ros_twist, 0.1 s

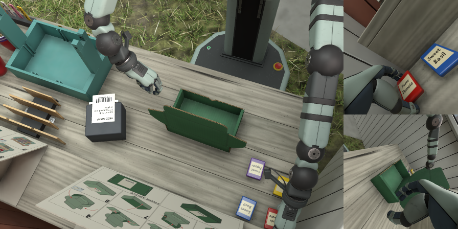R 503 -180 148, 15 -1 -99, 5 100 0, 35, tips 13 15 104, 20 63 105, 5 62 105, -8 34 55. L 735 306 17, 7 0 -100, -100 -5 -7, 67, tips 13 0 104, 20 -79 105, 5 -80 106, -8 -34 56. Base. Camera 880 149 1111, -30 -22 -93, -36 93 -10

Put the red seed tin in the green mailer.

right_twist: {linear: {x: 0.000, y: 0.000, z: 0.000}, angular: {x: 0.00, y: 0.00, z: 0.00}}
right_gripper: {position: 0.035}
right_thumb: {thumb_x: 0.000, thumb_y: 0.000, thumb_z: 0.000}
right_index: {index_x: 0.000, index_y: 0.000, index_z: 0.000}
right_middle: {middle_x: 0.000, middle_y: 0.000, middle_z: 0.000}
right_ring: {ring_x: 0.000, ring_y: 0.000, ring_z: 0.000}
left_twist: {linear: {x: 0.000, y: 0.000, z: 0.000}, angular: {x: 0.00, y: 0.00, z: 0.00}}
left_gripper: {position: 0.058}
left_thumb: {thumb_x: 0.000, thumb_y: -0.021, thumb_z: 0.000}
left_index: {index_x: 0.000, index_y: 0.000, index_z: 0.000}
left_middle: {middle_x: 0.000, middle_y: 0.000, middle_z: 0.000}
left_ring: {ring_x: 0.000, ring_y: 0.000, ring_z: 0.000}
cmd_vel: {linear: {x: 0.000, y: 0.000}, angular: {z: 0.00}}
